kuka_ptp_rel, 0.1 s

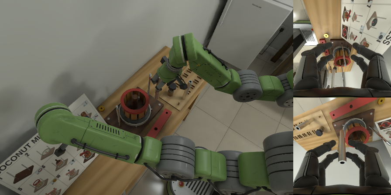R joints -36 3 78 48 91 165 58, 504 41 317, 24 -8 -97, 27 96 -1, 29, tips 18 -23 147, 18 23 146, -18 15 145, -18 -16 145. L joints 28 23 70 21 134 151 -84, 572 383 294, 10 -26 -96, 99 2 10, 50, tips 19 33 147, 18 -33 146, -18 -32 147, -18 33 146. Torso joints 735. Base. Camera 291 466 928, 30 -45 -84, -78 -62 5

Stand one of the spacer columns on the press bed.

R: PTP_REL {A1 -0.95, A2 5.50, A3 -2.74, A4 -2.27, A5 0.61, A6 -0.63, A7 -0.34}
R: GRIP(29.3)
L: PTP_REL {A1 0.00, A2 -0.04, A3 0.06, A4 0.00, A5 -0.02, A6 0.02, A7 -0.01}
L: GRIP(49.8)
